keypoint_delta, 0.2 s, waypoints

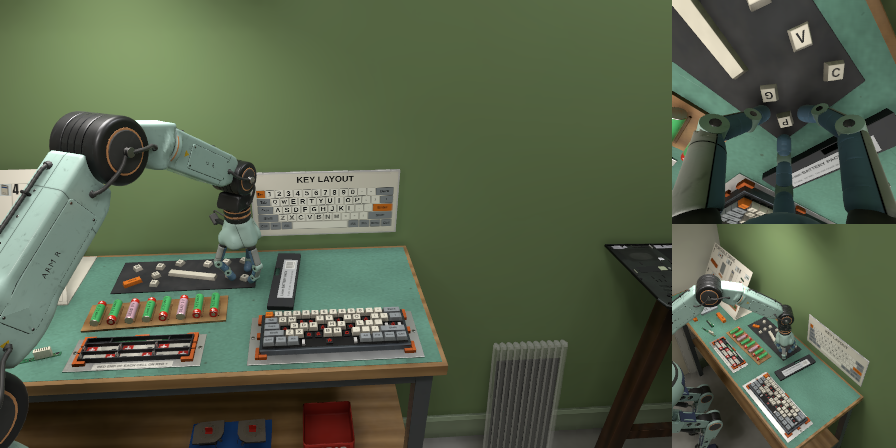R -215 695 957, 0 100 -1, 94 0 34, 36, tips 0 -26 147, 22 13 147, -22 13 147. Base. Camera 716, 0 50 86, 100 -1 0

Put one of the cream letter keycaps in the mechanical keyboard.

R500503500496501499504501502i501500500m499500500
